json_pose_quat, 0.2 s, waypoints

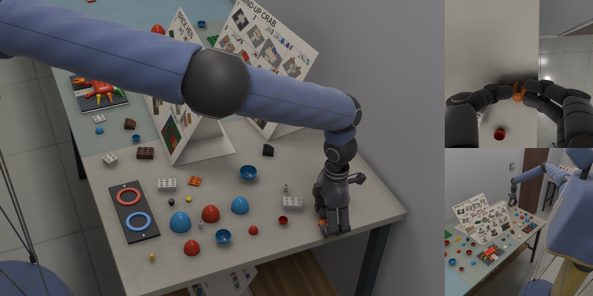R 620 -832 804, 0 0 -100, -53 -85 0, 17, tips 0 -21 158, 15 18 160, -15 18 160. Base. Camera -354 -1361 1999, 55 51 -66, 68 -73 1
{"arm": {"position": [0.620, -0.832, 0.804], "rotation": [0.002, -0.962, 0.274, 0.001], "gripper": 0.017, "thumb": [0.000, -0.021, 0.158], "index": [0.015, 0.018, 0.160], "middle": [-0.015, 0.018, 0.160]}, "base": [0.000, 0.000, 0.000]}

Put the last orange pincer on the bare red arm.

{"arm": {"position": [0.620, -0.832, 0.812], "gripper": 0.002, "thumb": [0.000, -0.019, 0.157], "index": [0.015, 0.016, 0.159], "middle": [-0.015, 0.016, 0.159]}}
